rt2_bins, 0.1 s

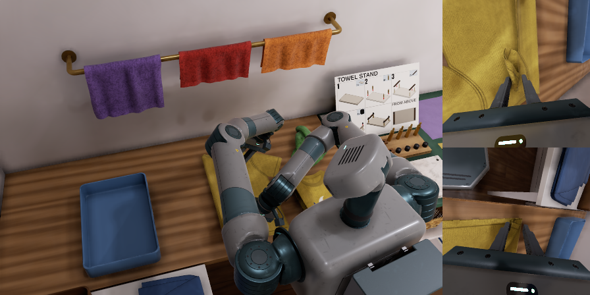R 375 142 834, 9 56 -82, 14 81 57, 38. L 666 3 833, 10 56 -82, 15 81 57, 32. Base. Camera -296 503 2099, 62 -29 -73, -42 -91 0

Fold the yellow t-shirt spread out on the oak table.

0 126 116 134 117 130 128 180 125 115 133 118 129 128 180 128 128 128
